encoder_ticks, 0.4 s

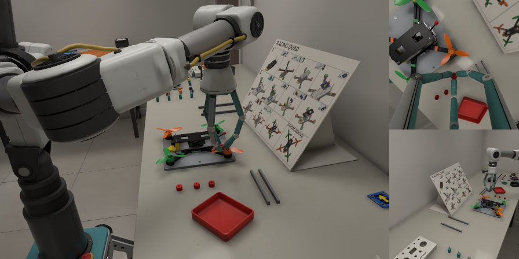R joints 110 51 -90 93 -84 97 -74, 580 -219 77, 1 1 -100, 45 -89 0, 10, tips 0 -11 199, 9 5 199, -10 6 200. Torso joints 210. Base. Camera 468 -860 428, 7 90 -42, 99 -11 -8
3303,2628,1025,3109,1095,3148,1204,10,0,-11,199,9,5,199,-10,6,200,210,0,0,2048

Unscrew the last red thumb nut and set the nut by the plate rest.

3293,2696,999,3107,1074,3125,1788,0,0,-2,196,-2,-2,195,2,-1,195,211,0,0,2048
